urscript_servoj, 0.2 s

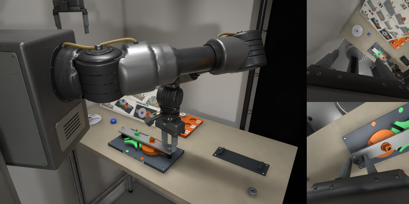R joints 97 62 -123 134 -68 -16 -163, 335 -379 71, 0 0 -100, 64 77 0, 37. L joints 141 -6 -126 68 -75 61 155, 539 50 470, 0 0 -100, 0 -100 0, 110. Torso joints 815. Base. Camera -363 -446 586, 89 16 -42, 17 -99 -2
servoj([1.6885, 1.0903, -2.1496, 2.3440, -1.1798, -0.2841, -2.8406]) # right
rq_move(169) # right
servoj([2.4531, -0.0998, -2.2029, 1.1936, -1.3122, 1.0664, 2.7077]) # left
rq_move(0) # left
set_torso([0.815])
set_base([0.000, 0.000, 0.0000])

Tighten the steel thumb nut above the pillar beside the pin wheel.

servoj([1.6902, 1.0901, -2.1491, 2.3453, -1.1814, -0.2827, -2.8368]) # right
rq_move(255) # right
set_base([0.000, 0.000, 0.0002])
